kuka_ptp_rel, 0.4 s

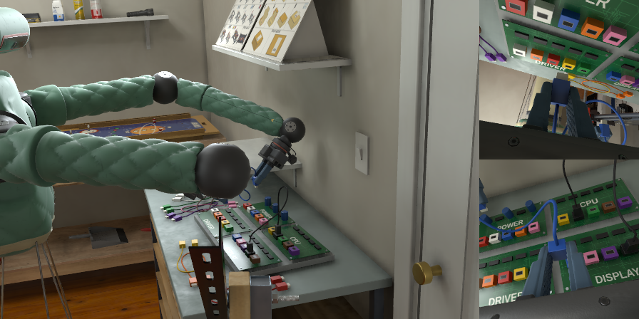R joints 88 37 -108 134 -158 89 108, 663 -51 178, 81 2 -59, -1 -100 -5, 19. L joints 93 23 -111 68 -49 103 47, 831 106 163, -68 -5 -73, 9 -100 -1, 19. Torso joints 778. Base. Camera 262 -1561 745, 28 92 -28, 95 -31 -5

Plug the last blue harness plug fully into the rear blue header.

R: PTP_REL {A1 4.92, A2 -4.79, A3 -14.05, A4 -4.57, A5 -5.04, A6 -5.01, A7 8.49}
R: GRIP(0.0)
L: PTP_REL {A1 -3.42, A2 -1.97, A3 -1.07, A4 -3.49, A5 -1.89, A6 0.70, A7 -5.38}
L: GRIP(0.1)
SET_torso({t1 -1.4})
